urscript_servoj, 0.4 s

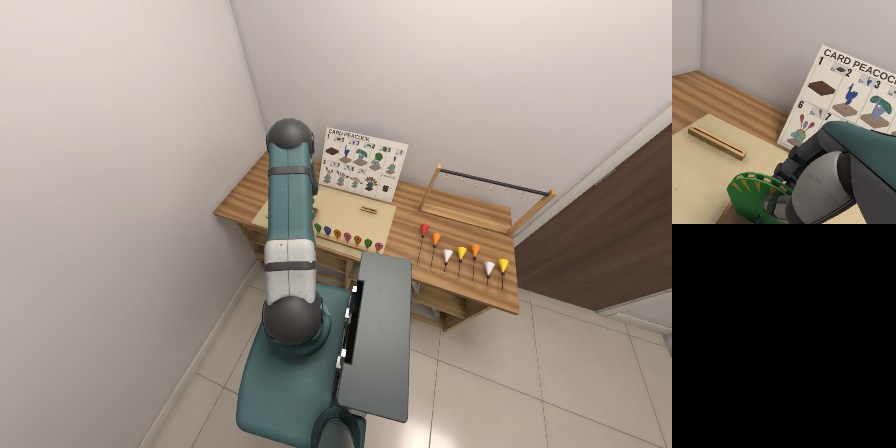R joints 75 55 101 -19 32, 248 -591 926, 35 -8 -93, -18 -98 1, 4, tips 15 34 124, 22 53 125, 4 53 125. Torso joints 776. Base. Head -78 54. Camera -45 102 1718, 12 -57 -81, -98 -21 0
servoj([1.3125, 0.9614, 1.7652, -0.3260, 0.5583])
rq_move(243)
set_thumb([0.015, 0.034, 0.124])
set_index([0.022, 0.053, 0.125])
set_middle([0.004, 0.053, 0.125])
set_torso([0.776])
set_base([0.000, 0.000, 0.0000])
set_head([-1.3580, 0.9496])

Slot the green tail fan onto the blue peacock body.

servoj([1.3121, 0.9692, 1.7630, -0.3319, 0.5588])
rq_move(255)
set_thumb([0.016, 0.045, 0.121])
set_index([0.021, 0.045, 0.122])
set_middle([0.004, 0.049, 0.122])
set_base([0.000, 0.000, -0.0004])
